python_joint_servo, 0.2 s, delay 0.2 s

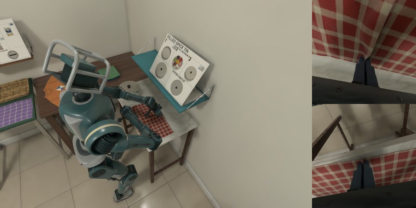R joints 51 6 -96 109 31 -98 104, 307 52 16, 35 -1 -94, 4 100 1, 2. L joints 40 14 -60 89 22 -84 55, 513 39 16, 42 -2 -91, 4 100 -1, 2. Torso joints 426. Base. Camera 47 -676 1084, 34 58 -74, 87 -50 1
right.servo_j([0.894, 0.106, -1.674, 1.898, 0.534, -1.714, 1.812])
right.gripper.move(0.002)
left.servo_j([0.703, 0.249, -1.044, 1.551, 0.376, -1.463, 0.954])
left.gripper.move(0.002)
torso.move(0.426)
base.move(0.000, 0.000, 0.000)

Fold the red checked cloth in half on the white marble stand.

right.servo_j([0.907, 0.108, -1.635, 1.962, 0.565, -1.780, 1.826])
right.gripper.move(0.003)
left.servo_j([0.727, 0.250, -1.028, 1.605, 0.402, -1.552, 0.952])
left.gripper.move(0.000)
